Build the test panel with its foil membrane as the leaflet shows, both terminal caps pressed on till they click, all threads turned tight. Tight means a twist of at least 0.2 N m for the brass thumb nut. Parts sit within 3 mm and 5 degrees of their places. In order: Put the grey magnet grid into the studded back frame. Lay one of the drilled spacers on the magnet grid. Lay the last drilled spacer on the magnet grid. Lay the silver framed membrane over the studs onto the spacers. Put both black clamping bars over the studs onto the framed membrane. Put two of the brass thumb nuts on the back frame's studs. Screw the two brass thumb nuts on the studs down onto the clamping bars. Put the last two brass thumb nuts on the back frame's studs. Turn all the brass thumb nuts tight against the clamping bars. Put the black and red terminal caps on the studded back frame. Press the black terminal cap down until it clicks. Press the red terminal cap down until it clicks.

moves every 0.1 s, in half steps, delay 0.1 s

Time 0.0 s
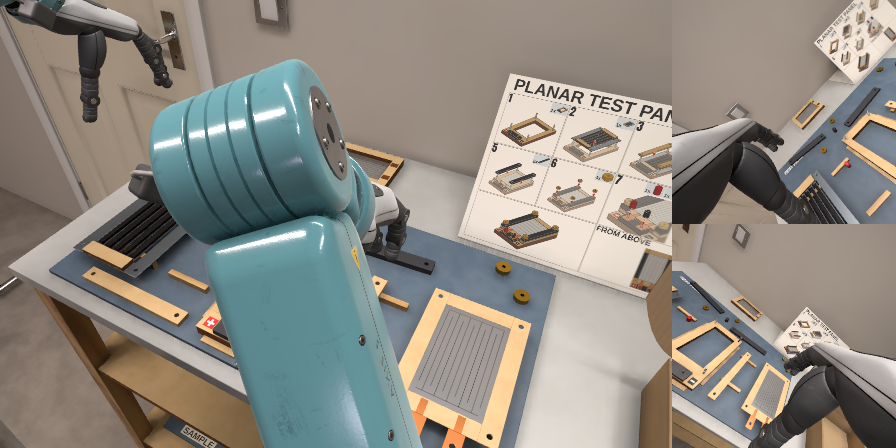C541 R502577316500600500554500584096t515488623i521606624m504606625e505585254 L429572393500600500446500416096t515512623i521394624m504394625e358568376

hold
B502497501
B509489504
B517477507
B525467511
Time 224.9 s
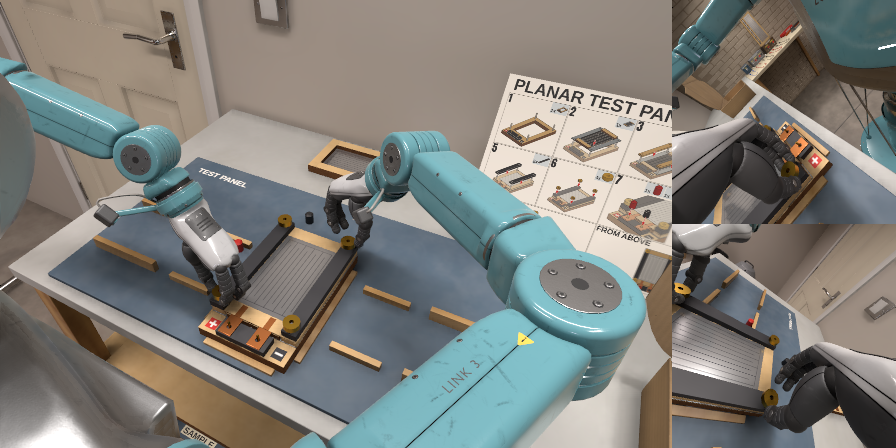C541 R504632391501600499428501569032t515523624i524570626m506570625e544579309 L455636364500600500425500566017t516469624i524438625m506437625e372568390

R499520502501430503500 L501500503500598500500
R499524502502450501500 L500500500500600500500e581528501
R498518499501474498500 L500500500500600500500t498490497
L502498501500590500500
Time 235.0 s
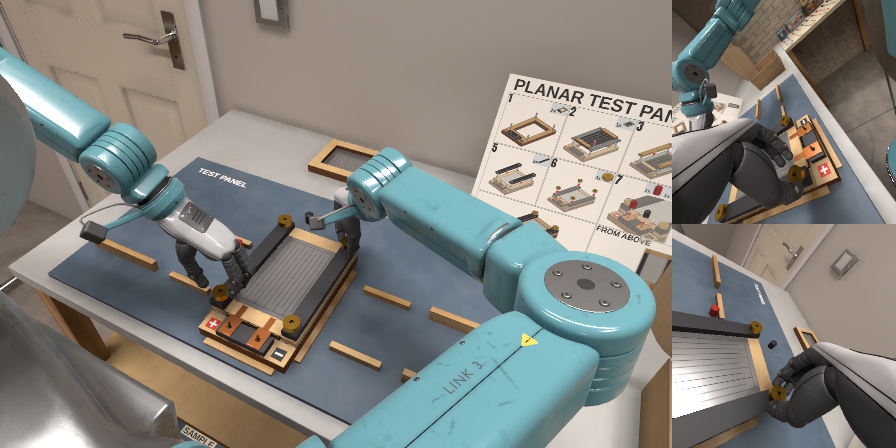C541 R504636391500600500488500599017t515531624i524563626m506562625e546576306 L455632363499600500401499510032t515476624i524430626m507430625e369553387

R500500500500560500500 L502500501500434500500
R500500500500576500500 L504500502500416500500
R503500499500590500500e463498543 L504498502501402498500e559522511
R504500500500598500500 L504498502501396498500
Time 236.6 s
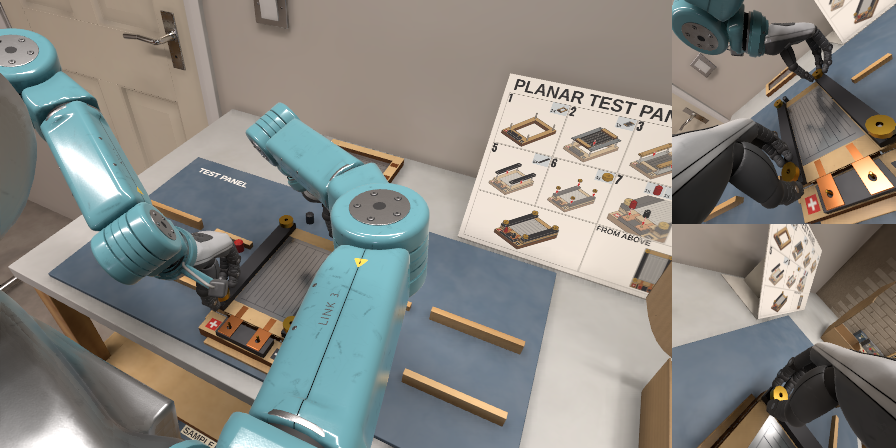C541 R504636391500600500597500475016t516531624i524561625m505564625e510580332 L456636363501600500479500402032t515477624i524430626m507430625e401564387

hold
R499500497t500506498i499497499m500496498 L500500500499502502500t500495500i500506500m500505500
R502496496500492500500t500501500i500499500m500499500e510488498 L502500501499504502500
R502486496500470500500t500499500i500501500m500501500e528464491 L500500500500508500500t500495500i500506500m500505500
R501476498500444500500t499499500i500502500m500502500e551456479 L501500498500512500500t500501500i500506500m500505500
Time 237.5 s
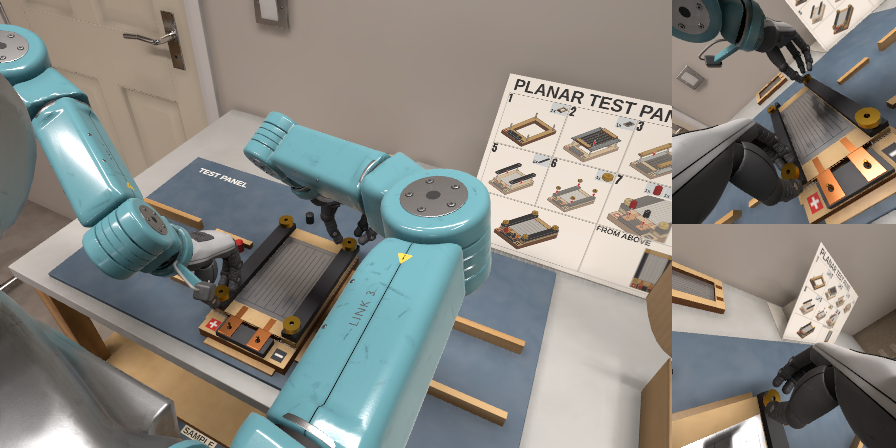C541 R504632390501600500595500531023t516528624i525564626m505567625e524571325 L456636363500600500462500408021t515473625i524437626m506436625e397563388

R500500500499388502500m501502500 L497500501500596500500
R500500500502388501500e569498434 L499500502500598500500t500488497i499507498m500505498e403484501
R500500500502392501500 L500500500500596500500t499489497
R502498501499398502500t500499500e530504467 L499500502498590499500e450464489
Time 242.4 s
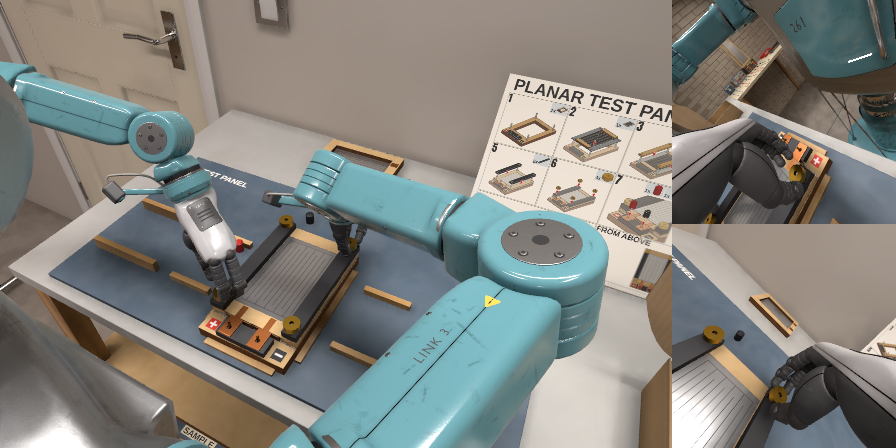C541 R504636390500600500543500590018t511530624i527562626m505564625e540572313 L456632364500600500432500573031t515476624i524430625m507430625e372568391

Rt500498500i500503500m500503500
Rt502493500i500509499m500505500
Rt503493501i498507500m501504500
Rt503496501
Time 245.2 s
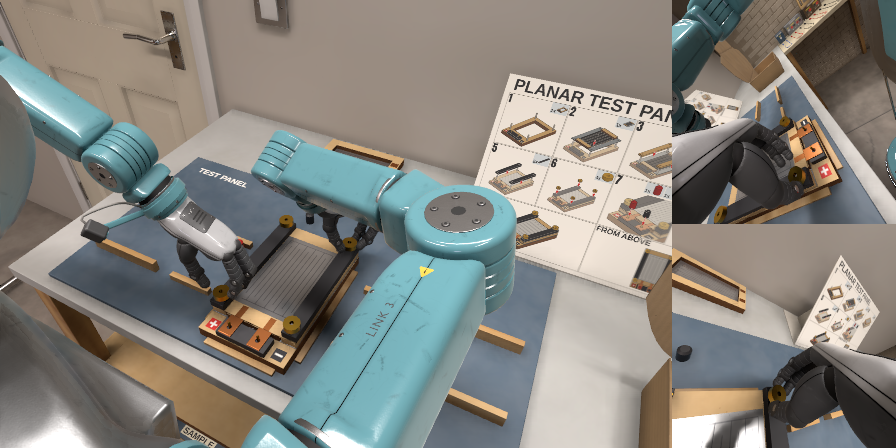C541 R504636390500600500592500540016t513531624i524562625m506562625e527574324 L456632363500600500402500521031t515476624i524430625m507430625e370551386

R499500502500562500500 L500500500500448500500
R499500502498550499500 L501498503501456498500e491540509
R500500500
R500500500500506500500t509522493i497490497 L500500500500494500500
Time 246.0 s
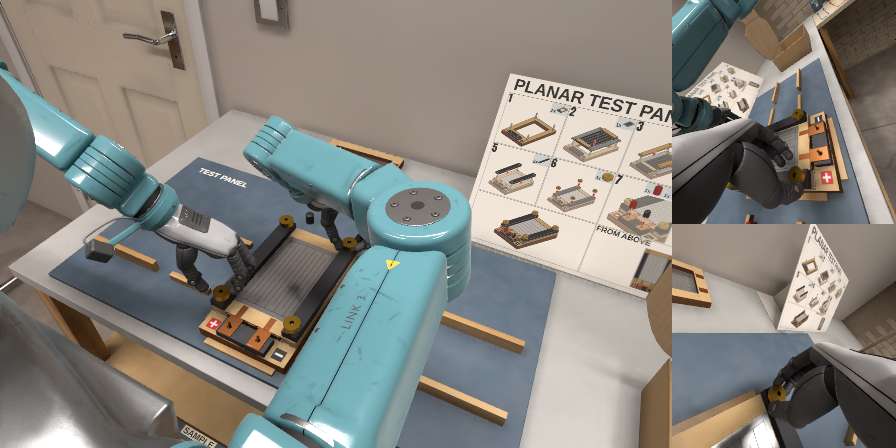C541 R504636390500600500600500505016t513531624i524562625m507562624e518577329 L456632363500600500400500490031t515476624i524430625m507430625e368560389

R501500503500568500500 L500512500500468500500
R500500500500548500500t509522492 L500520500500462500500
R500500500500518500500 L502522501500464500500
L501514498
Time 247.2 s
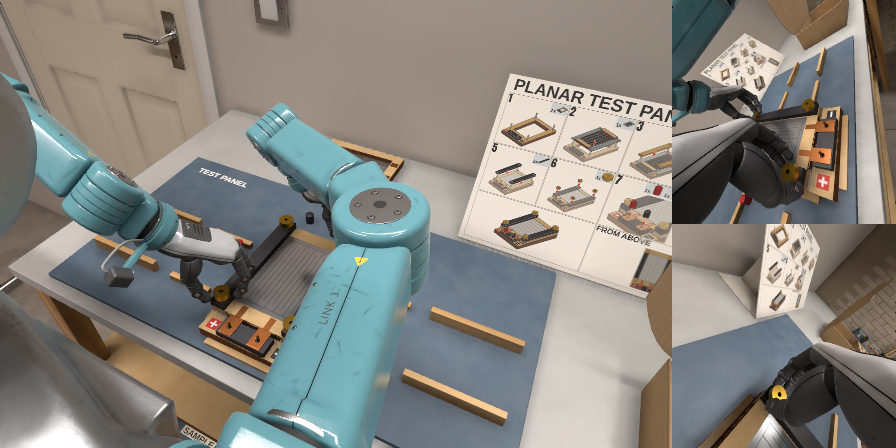C541 R504636390500600500596500473016t518531624i524562625m506563625e510579332 L456636363500600500407500464030t515476625i524431626m507430625e372566390

R500490500500478500500t500499500i500501500m500501500e518482493 L497500501500502500500t500495500i500506500m500505500
R500480500500452500500t500499500i500502500m500502500e542472484 L498500499500504500500t500496500i500505500m500505500
R500476500500430500500t500499499i500502500m500502499e560466474 L500500500500520500500t499500500i500502500m500502500e490488498
R501484498500416500500t500496500i500505500m500504500e570472466 L500502500500542500500t500492497i499504498m499503498
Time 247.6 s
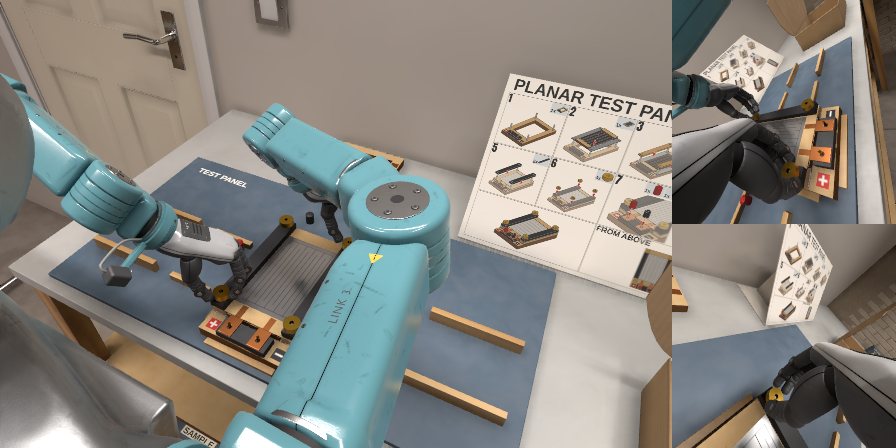C541 R504633390500600500600500503020t518529624i524564625m507565625e518575329 L455636363500600500405500469020t516472625i524437626m507436626e371565390

R501492498500436500500t498495500i500506500m500505500e552480471 L500502500500556500500t501484495i498508497m499506497
R498496499500470500500 L498500499500562500500t502479493i498510496m500508496
Rt498497500 L498500499500562500500
Re500498500 L500500500500560500500i498512497m500509497e511468494
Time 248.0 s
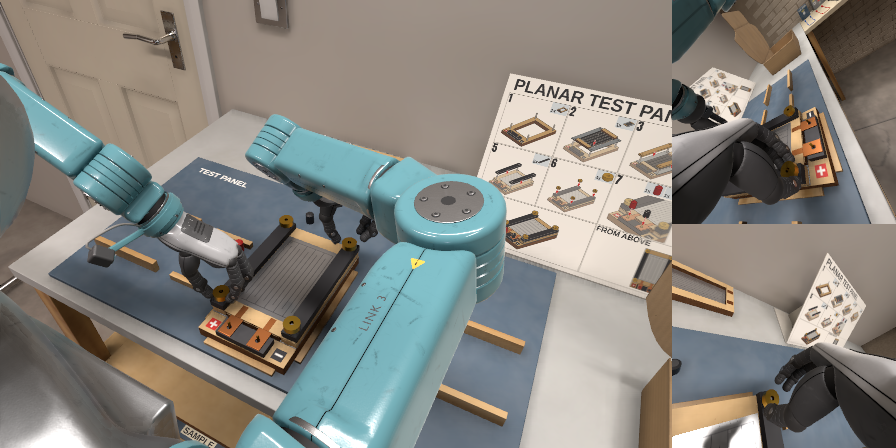C541 R504632390501600500595499532030t516524624i524570625m507570625e524572325 L455636363500600500401500511017t516469624i524437625m506437624e369558388

L502498501500548500500t501483495i498511497m499508498
L502498501500526500500t500486496i499509497m499506498
R500500500 Lm500505498
hold
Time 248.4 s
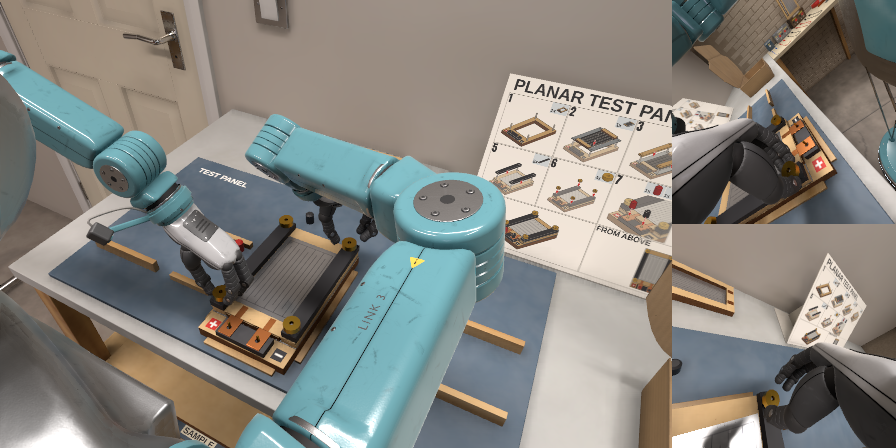C541 R504632390500600500595500532032t516523624i524570625m507570625e524572325 L455636363500600500405500532017t516470624i524437625m506439625e370557388

hold
hold
hold
L499498497
hold
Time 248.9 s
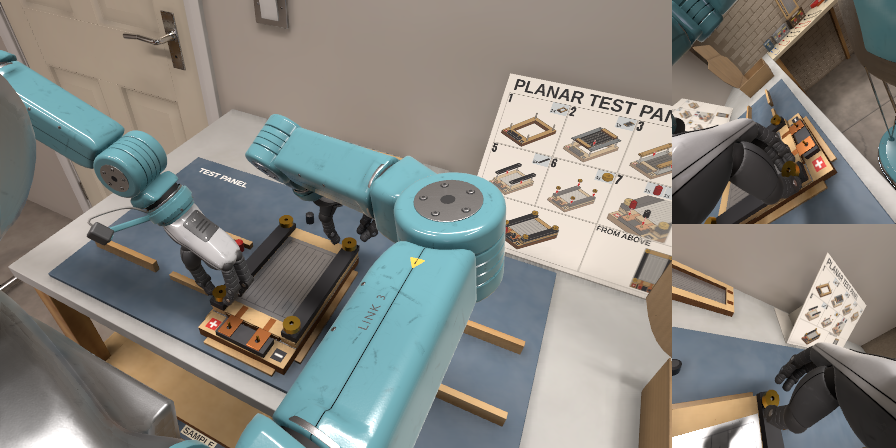C541 R504632390500600500595500532032t516523624i524570625m507570625e524572325 L455636363500600500405500532017t516470624i524437625m506438625e370557388

hold
R500500500500478500500 L500498500500526500500e490540509
R500500500500456500500 L500498500500552500500e489578515
R503500499500450500500 L498498499498560499500
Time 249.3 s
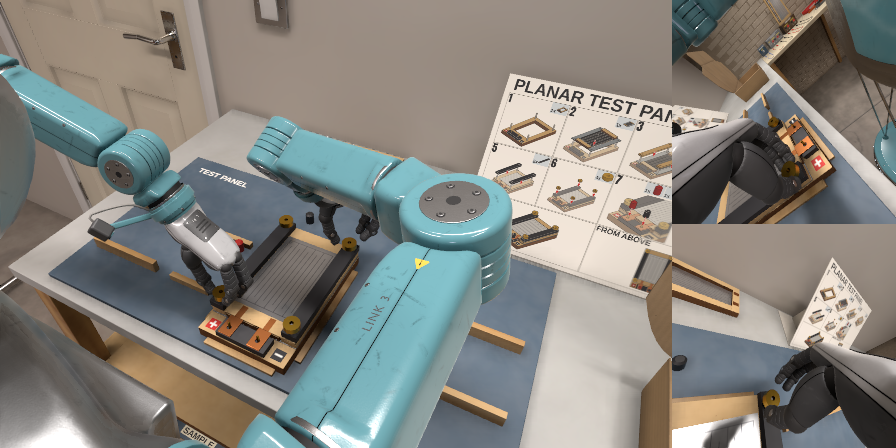C541 R504632390500600500591500541032t516523624i524570625m507570625e526571325 L455636363500600501410499543017t516470624i524437625m506438625e370560389

R501500498499466502500 L498498499498540499500
hold
R498498499500498500500
Lt501483494i498510497m500506497
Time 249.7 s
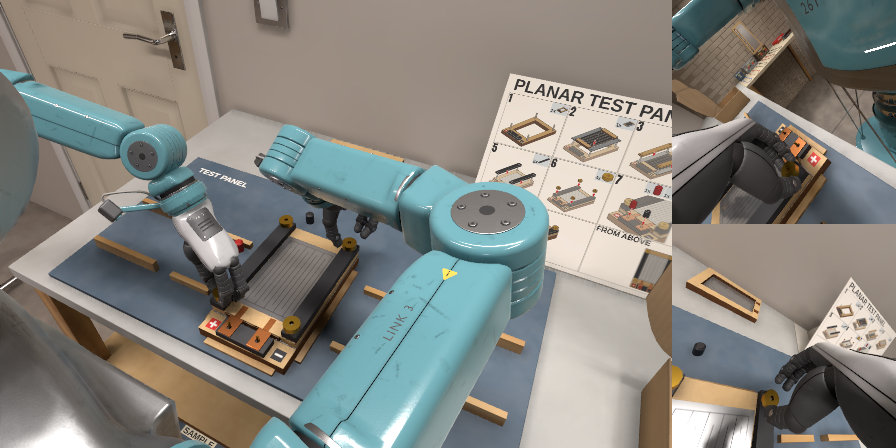C541 R504632390500600500581500558032t516523624i524570625m507570625e531571321 L455636363500600500422500563017t515470624i524437625m506438625e370570390

Lt501481494i498511497m500508497
R500500500500484500500 L500498500502520501500t501479492i497512496
R500500500500452500500 L500498500502558501500
R503500499500444500500 L501498498500566500500t501482494i498512496m499507497
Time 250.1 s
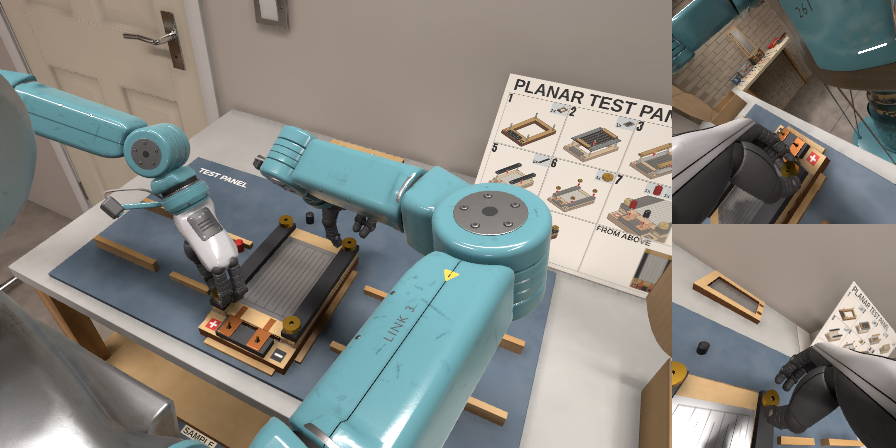C541 R504632390500600500576500565032t516523624i524570625m507570625e532571320 L455636364500600500429500570017t515469624i524437626m507438625e371570391

R503500499500466500500 L499498497498538499500t500487496i499511497m500505498
L499498497500512500500t500486496
Lt500483494i498512496m500506497
Lt501480494i498513496m500507497
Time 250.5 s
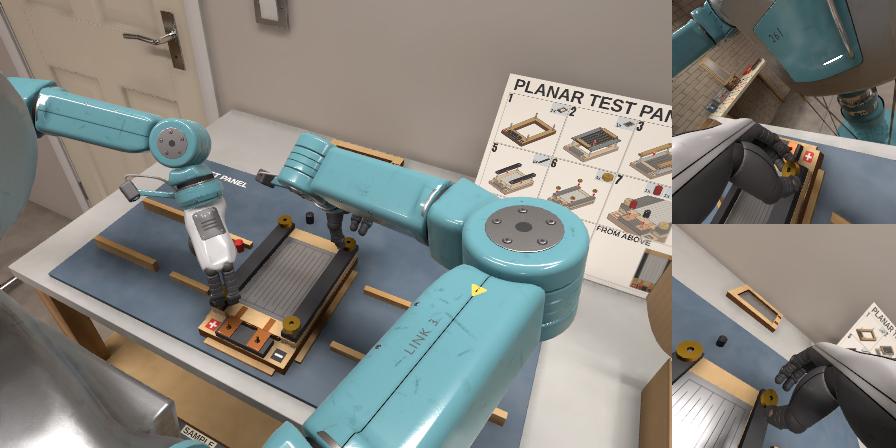C541 R504632390500600500560500580032t516523624i524570625m507570625e537571316 L455636363500600500448500586017t516469624i524437626m506438625e376575391

R500500500 Lt500484495i499510497m500506498
Lt500495498i500503499m500502499
Lt500501500i500499500m500499500
Lt500501500i500498500m500498500
Lt500501500i500498500m500498500
Lt500502500i500498500m500497500
Lt500505500i500494500m500493500
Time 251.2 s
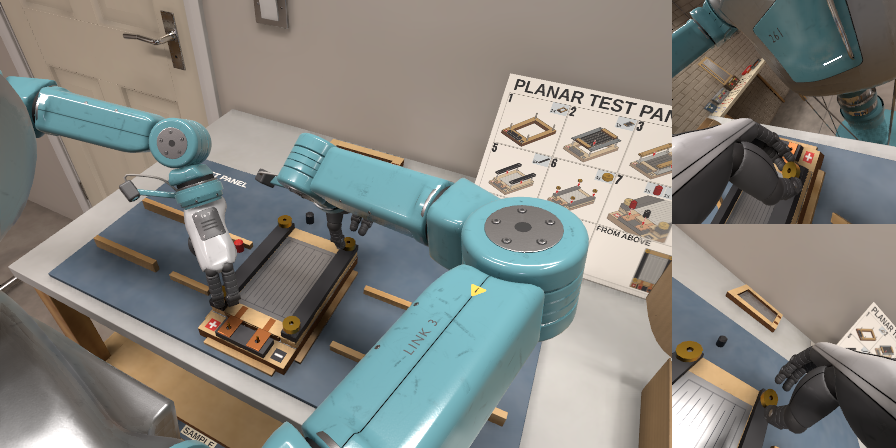C541 R504632390500600500560500580032t516523624i524570625m507570625e537571316 L455636363500600500448500586022t516472624i524434626m506436625e377574391

Lt500505500i500495500m500494500
hold
hold
hold
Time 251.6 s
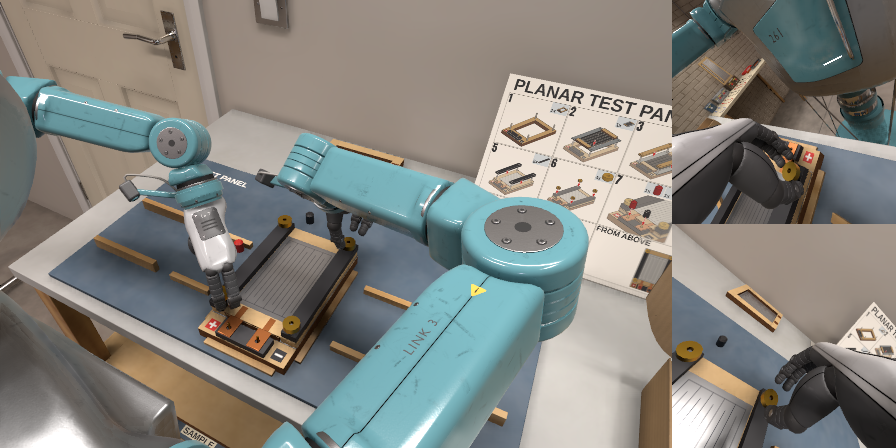C541 R504632390500600500560500580032t516523624i524570625m507570625e537571316 L455636363500600500448500586033t516477624i524429626m507430625e377574391

hold
hold
hold
L499502502
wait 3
R498500499500492500500 Lt500495500i500506499m500505500
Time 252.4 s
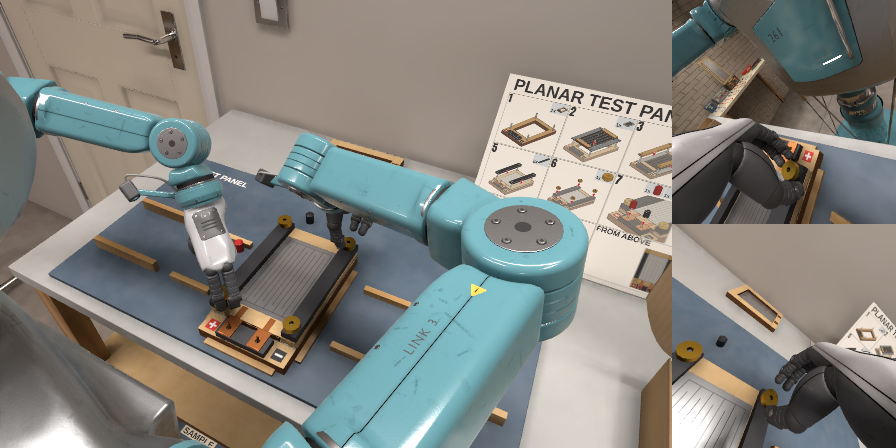C541 R504632390500600500560500580032t516523624i524570625m507570625e537571316 L455636363500600500448500586033t516477624i524429626m507430625e376575391

R499500497500478500500 L497500501t500490500m500510500
R499504497500450500500e529498469 L498500499500502500500i500506500m500504500
R500510500500426500500 L500500500500508500500t499497500i500501500m500502500
R502518501502430501500 L500500500500526500500t500501500i499500500
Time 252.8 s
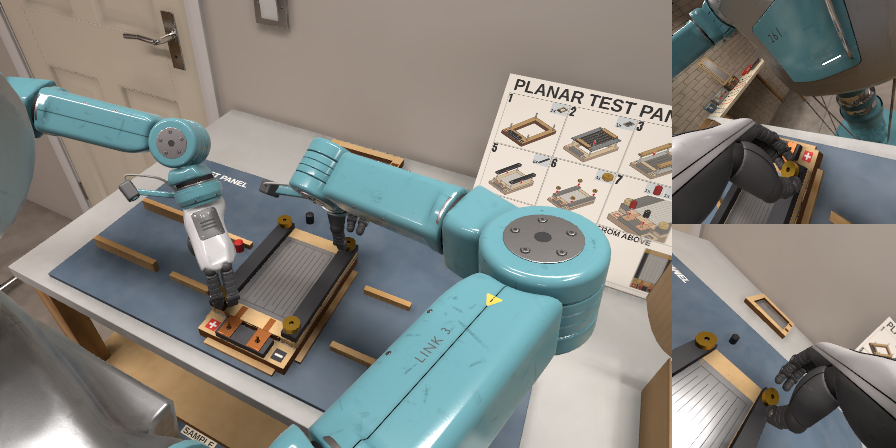C541 R504632390501600500532500595032t516523624i524570625m507570625e542571311 L455636363500600500450500587020t516470624i524434626m507435625e377575391

R502524501501450503500 L500502500500546500500t500493498i499504499m500506498
R500518500499474502500 L500502500500560500500t501484495i499508498m499509497e551506499
L500500500500564500500t501482494i499509497m499510496
L498500499502566501500
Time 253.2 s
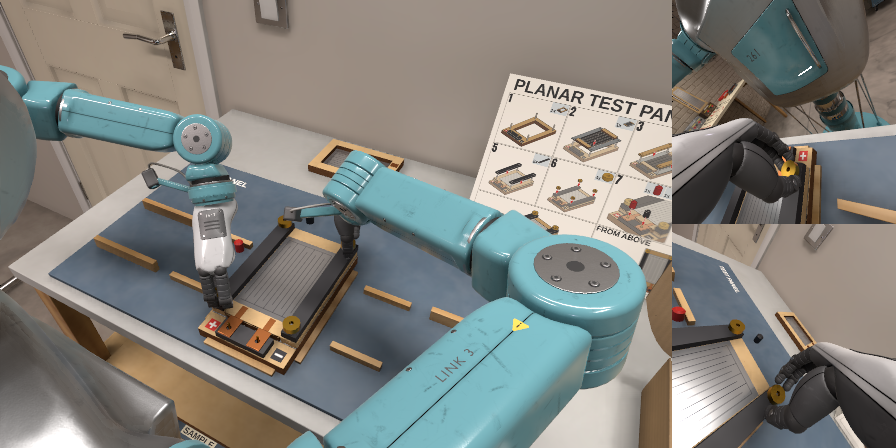C541 R504636390500600500509500600032t516523624i524570625m507570625e545574307 L455636363500600500481500598017t517468624i524436625m506437625e383576391

L498500499502562501500t500481493i498509497m500510496
L498500499500538500500
L497500501500514500500t499481493
Lt498481493
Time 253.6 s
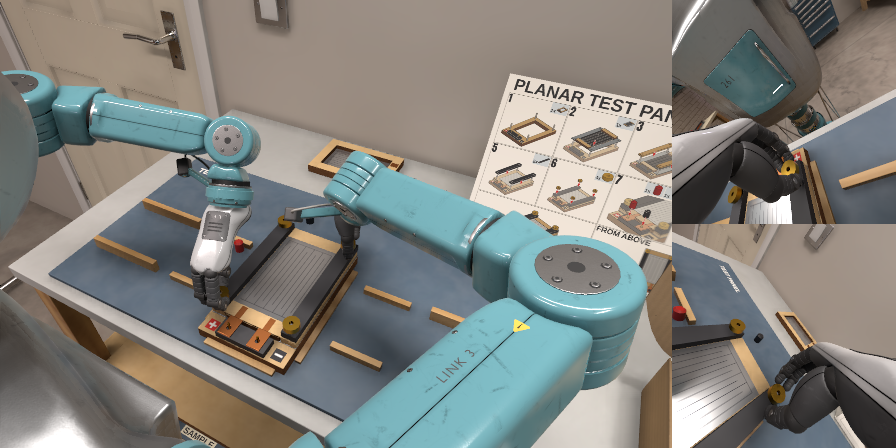C541 R504636390500600500509500600032t516523624i524570625m507570625e545574307 L456636363501600500515500599016t518467624i523436625m505438625e394578390

hold
R500500500
Rt499505500i500495500m500495500 Lt498490497i499505499m501505498
R497500501t499510500i500490500m500490500 L496498500502496501500t500501500i500501500m500501500
R497500503t500505499i499498499m500498499 L496492500502482501500i500499500m500499500e483488503
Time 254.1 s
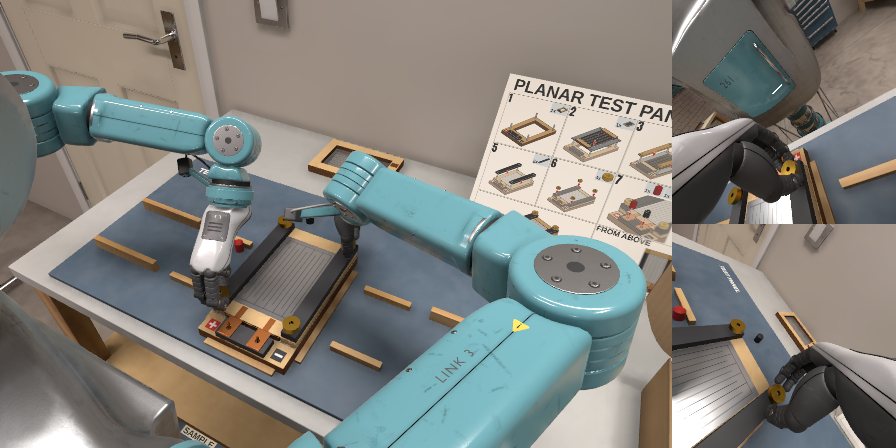C541 R504636390500600500509500600023t515528624i524565625m507565625e545574308 L456636363500600500515500599017t518469624i523435625m505437625e394578390

R497500503500502500500t500499500i500499500m500499500 L497482501500456500500t500501500i500498500m500499500e462482507
R499500502500514500500t501505499i499496499m500497499e494494508 L497476501500440500500t500501500i500497500m500498500e444480508
R500500500500536500500t501514496i499491498m499492498 L497480501500434500500t500502500i500497500m500498499e440484506
R498500499500554500500t502522493i498488497m499489496 L499490502498436499500t499506500i500497500m500495500e442486503
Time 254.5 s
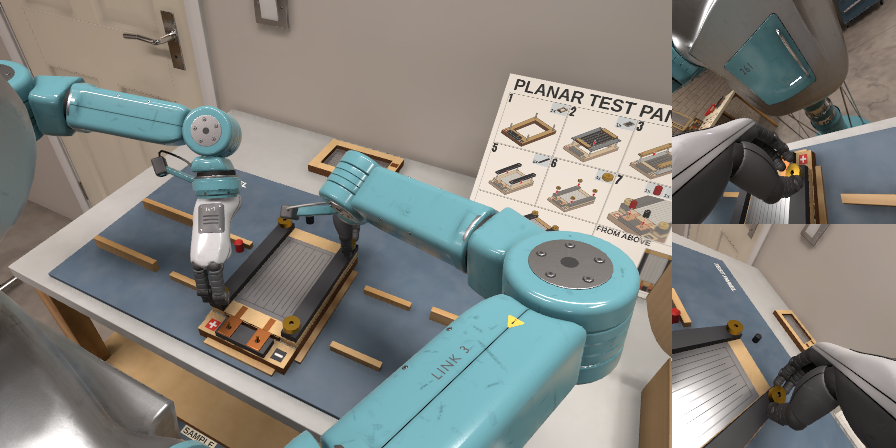C541 R504636390500600500521500598019t515529624i524563625m507563625e543573309 L455632363500600501478499598022t518470624i523432625m505435625e384574391

R498500499501562498500t503522493 L500496500498436499500t498506500m501495500
R500498500501564498500t503514496i499493498m500493497 L500500500500450500500
R500500500500566500500t505513497 L500500500500476500500t498502500i500499500m501498500
R502500501500552500500t506515496i498492498m500492497
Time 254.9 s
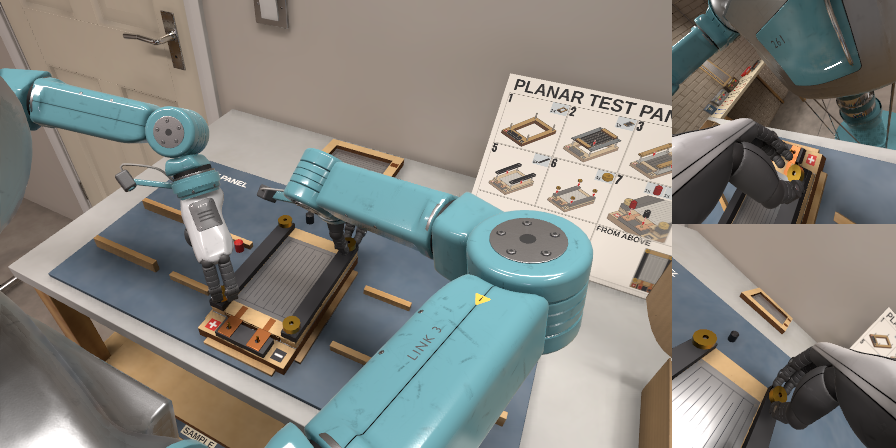C541 R503636390500600500562500579016t511531623i524561625m506563625e536574316 L455632364499600500447500585031t516476624i523430625m506430625e376572391

R503500499500528500500t507518494i498492497m500490496
Rt509520493i498492497m499488495
R501500498
Rt510520493
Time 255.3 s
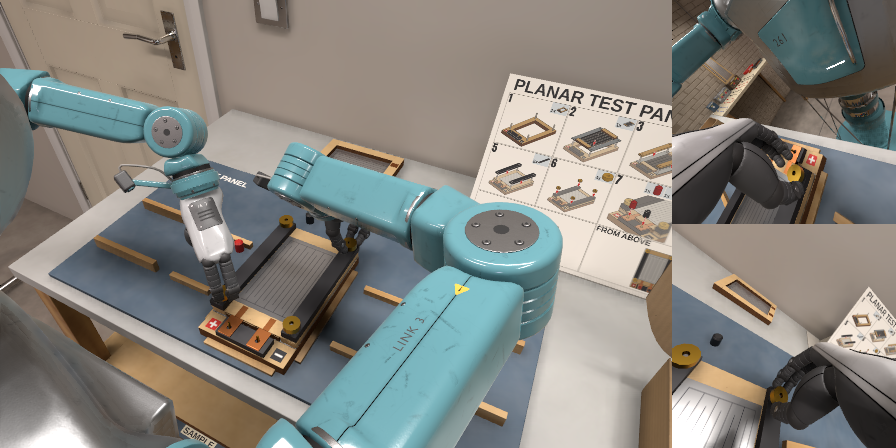C541 R503636390500600500571500571015t510532623i524561625m506564625e534574318 L455632364500600500447500585032t515476624i524430625m506430625e376572391

R501500498498504499500 L501500498500496500500
R503500499498522499500e483494514 L501500498500476500500
R500500500500540500500 L498500499500458500500
R500498500500534500500t511519493i497490496 L498498499501466498500
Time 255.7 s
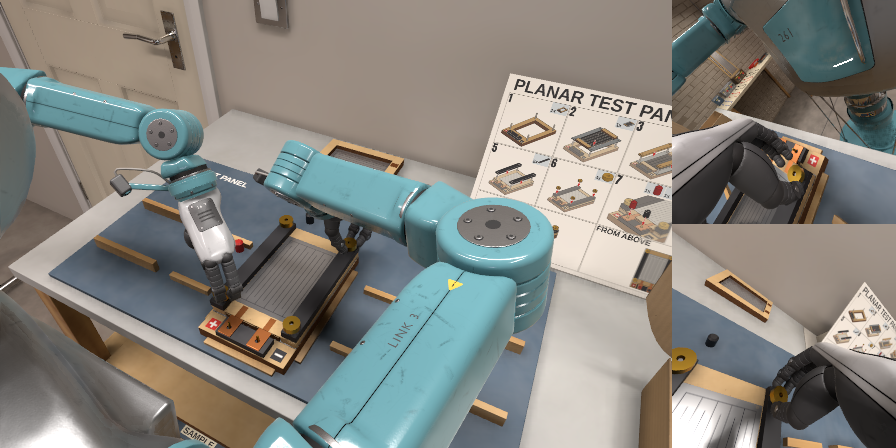C541 R504636390500600500580500560015t511532623i524562625m506562624e531574321 L455632363499600500435499576032t515476624i524430625m506430625e372571391

hold
Rt512520493
hold
hold
R497500501500524500500t513520493m500490496 L499502502500476500500e488484497
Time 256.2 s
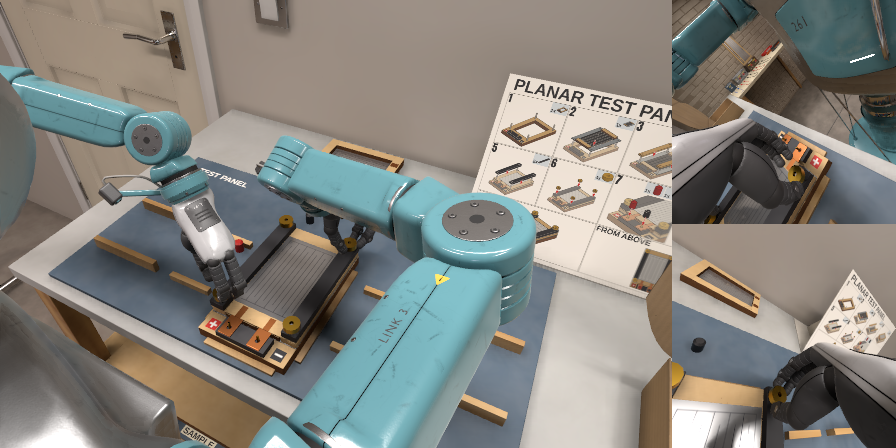C541 R504636390500600500584500555015t510531623i524561625m506562624e530574322 L455631363500600501430500572032t515476624i524430625m506430625e371570391

R497500501500544500500 L500500500500456500500
R495498502500536500500 L498498499498466499500
Rt513520493i497487496m500494497
R497500501
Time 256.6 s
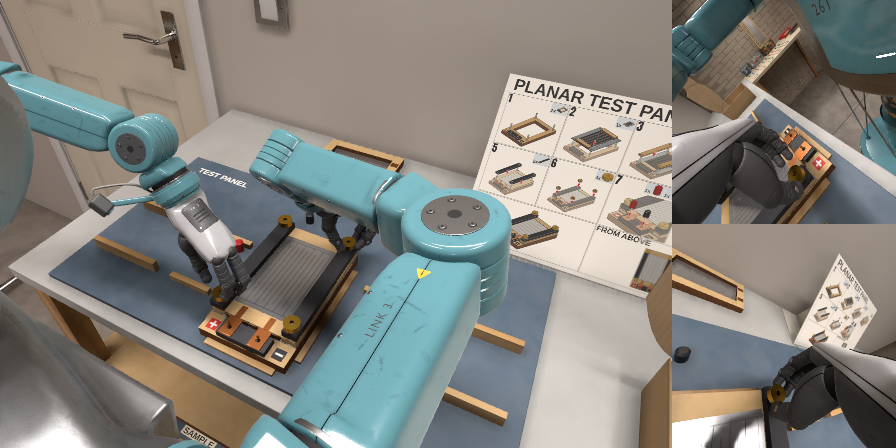C541 R504636390500600500593500537015t511532623i525563625m506560624e525575325 L455631363500600500417500555032t515476624i524430625m506430625e368566390

L500500500500500500500
Rt514520493i497486495
hold
R499500502500514500500 L499500502500488500500
R497500501500536500500t515520493 L499502502500464500500
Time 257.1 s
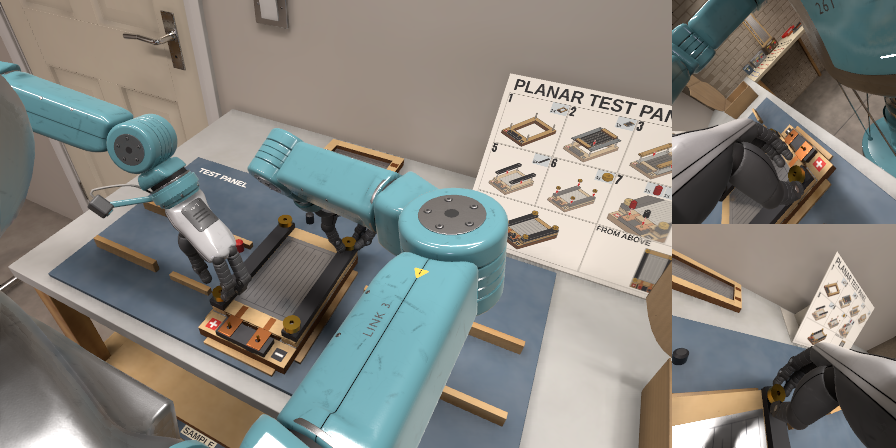C541 R504636390500600500593500536015t511532623i525563625m506560624e525576325 L455631363500600500416500555032t515476624i524430625m506430625e368566390

R497500501500540500500 L500500500500460500500e494464493
R498500499500524500500 L499498497500478500500
Rt507520493m500491497 L501498498
hold
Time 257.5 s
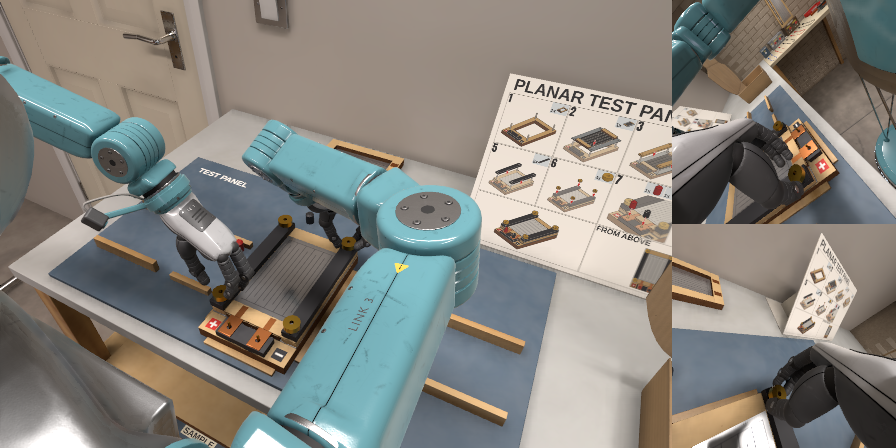C541 R503636390500600500599500517016t518531624i525563625m506562624e521577328 L455631363500600500407500537032t515476624i524430625m506430625e367561389

R500500500
hold
Rt504515495i497489497m499493497 L500502500500494500500
R500500500500500500500t502505499i499496499m500498499 L498504499500472500500e496500498
R500500500500498500500t500499500i500501500m500501500 L498508499500450500500e488518501
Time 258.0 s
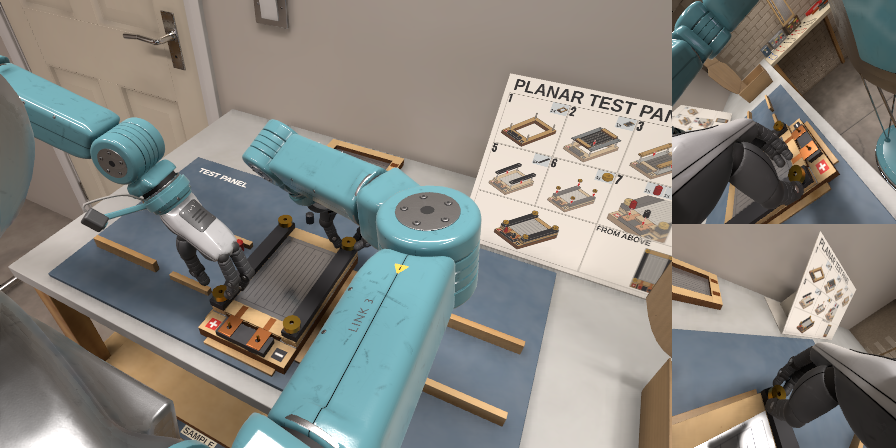C541 R504636390500600500599500516016t518531624i525563625m506562624e521577328 L455632363500600500406500535032t515476624i524430625m506430625e367561389

R500492500500482500500i500501500m500502500 L500514500500444500500e489538506
R500480500500456500500t501499500i500502500m500502500e536474479 L500522500500450500500
R500478500499436502500t501498500i500502500m500502500e551470468 L502520501500468500500
R500482500499426502500t500495500i500505500m500505500e557476460 L502508501501486498500
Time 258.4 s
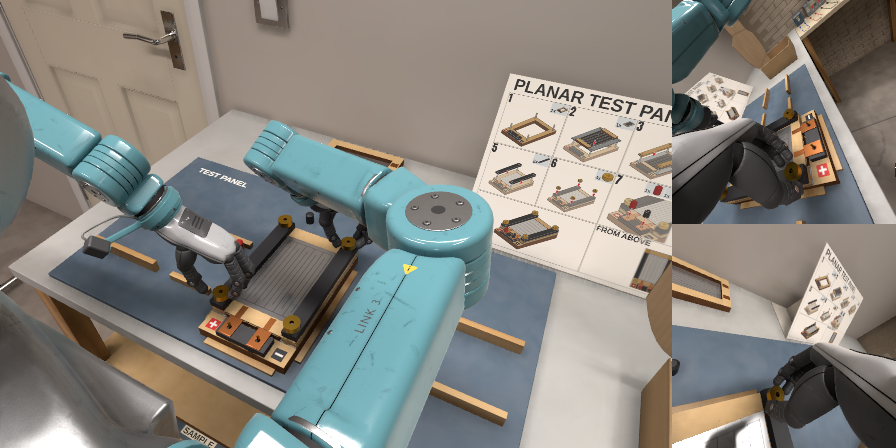C541 R504633390500600500593500537021t518529624i525566626m506564625e527573324 L455635363499600500400499498032t515476624i524430625m506430625e366568390

R502490501500422500500t498495500m500505500e557486455
R503496499500420500500e556492453 L500500500
R501502498500416500500t498498501i499501500m500502501
R500508500500410500500
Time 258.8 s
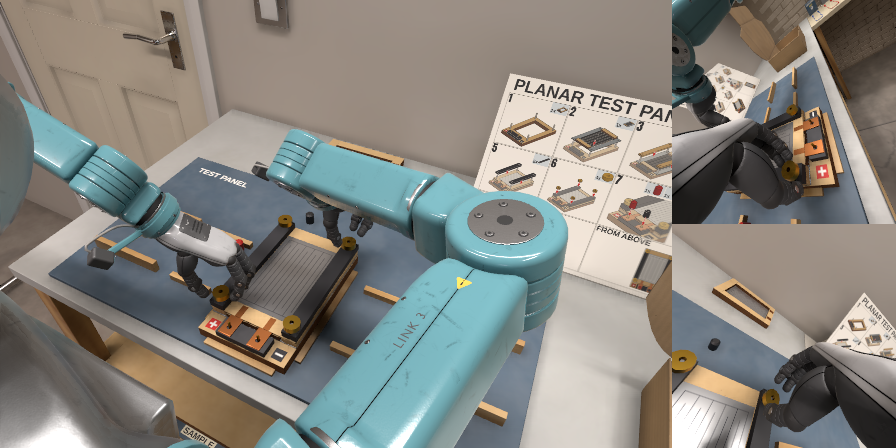C541 R504632390500600500558500581030t517524624i525570626m506569625e538571314 L455636363500600500400500495032t515476624i524430625m506430625e366568390

R500514500500420500500t499499500
R502522501501440503500e526512472
R502520501501466503500
R502512501500486500500t499500500
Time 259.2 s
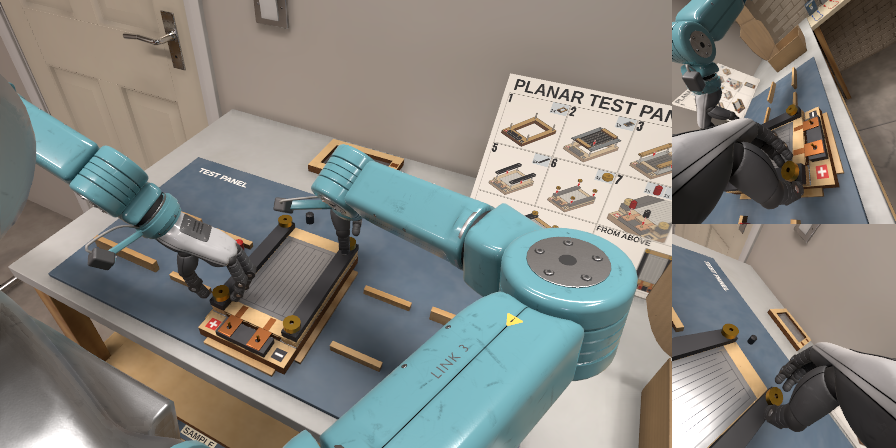C541 R504635390500600500511500599032t516523624i524570626m506570626e545574308 L455636363500600500400500495032t515476624i524430625m506430625e366568390

hold
hold
R500500500t500501500i500499500m500499500
Rt500505500i500494500m500494500
Rt500505500
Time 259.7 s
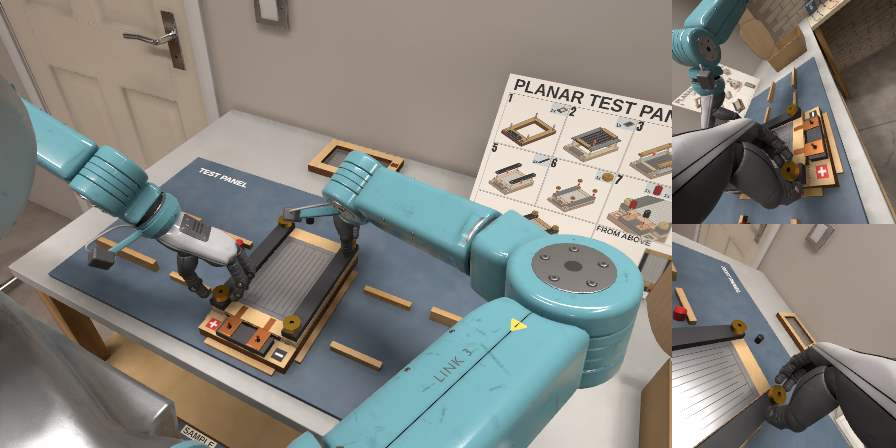C541 R504636390500600500508500600031t515524624i524570626m506569626e545574308 L455636363500600500400500495032t515476624i524430625m506430625e366568390

Rt500505500i500494500m500494500
R500500500500506500500t500505500i500494500m500495500
R500500500500526500500t500504500m500499500
R500500500500546500500t500504499i499497499m500497499
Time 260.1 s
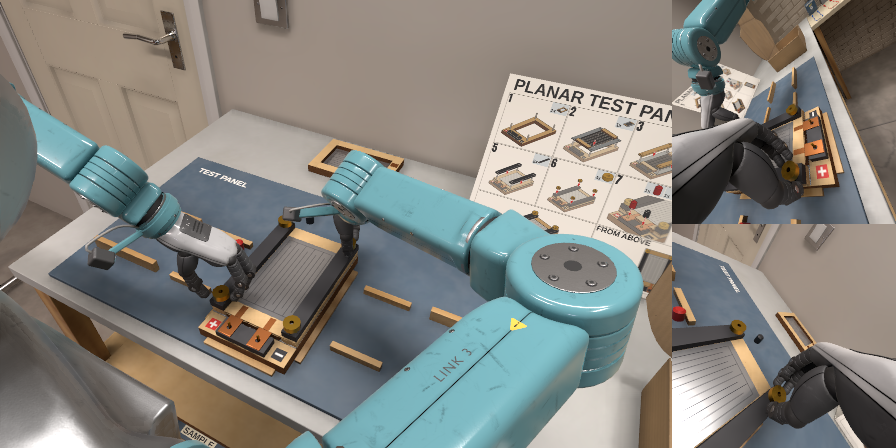C541 R504636390500600500512500599020t515529625i524563626m506563626e544574309 L455636363500600500400500495032t515476624i524430625m506430625e366568390

R500502500500560500500t501513496i498494497m500493496
R500502500500564500500t502515495i498493497m500491496e467498535
R500500500500566500500
R500500500500562500500t505515495i499493498m499490496
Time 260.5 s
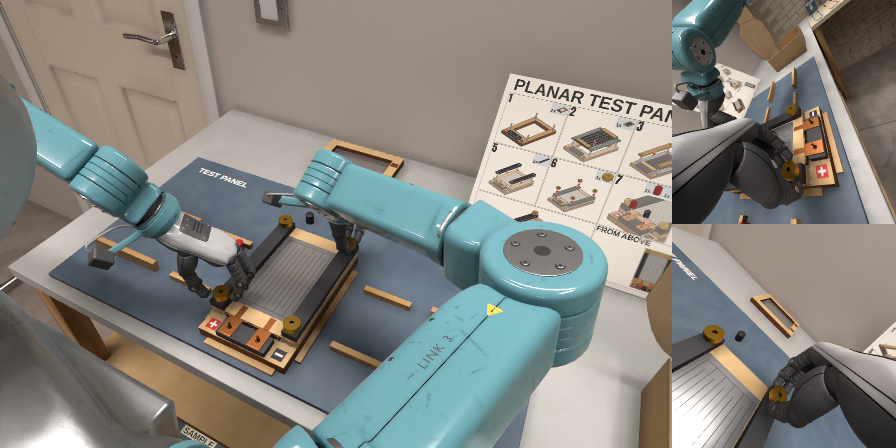C541 R504636390500600500547500588017t513531624i524562625m506563625e540574313 L455636363500600500400500495032t515476624i524430625m506430625e366568390

R500500500500540500500t506518494i499492497
Rt508520493i498492497m499488495
Rt508521493i498492497m500487495
Rt509520493
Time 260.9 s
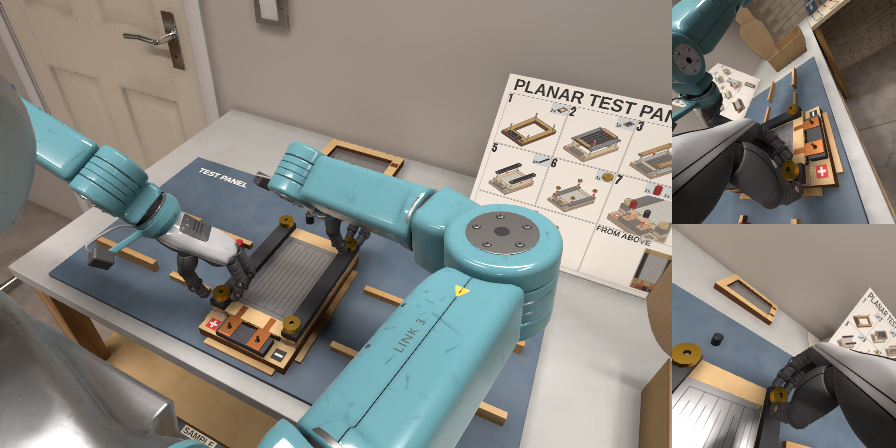C541 R504636390500600500570500571015t511531623i524560625m506563625e534575318 L455636363500600500400500495032t515476624i524430625m506430625e366568390

Ri498491497m500488495
R500498500500514500500t508521493
R500500500500536500500
R500500500500538500500
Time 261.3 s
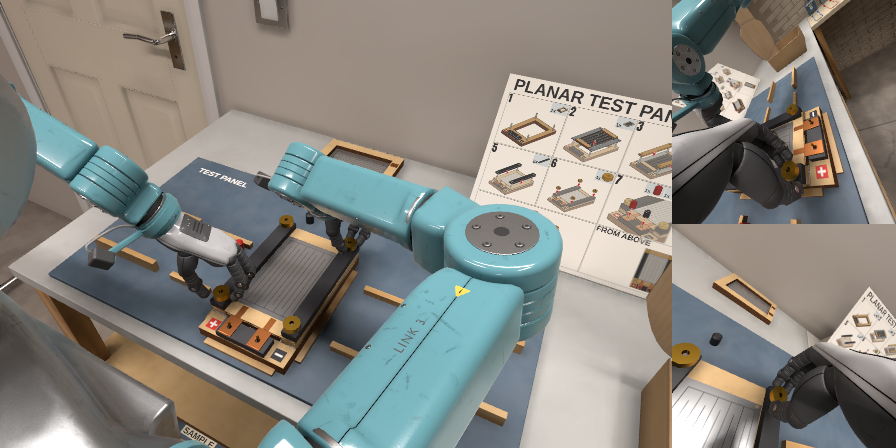C541 R504636390500600500575500567015t513531624i525561625m506563625e532575320 L455636363500600500400500495032t515476624i524430625m506430625e366568390

R500498500500522500500
R500500500500508500500
hold
Rt508521493
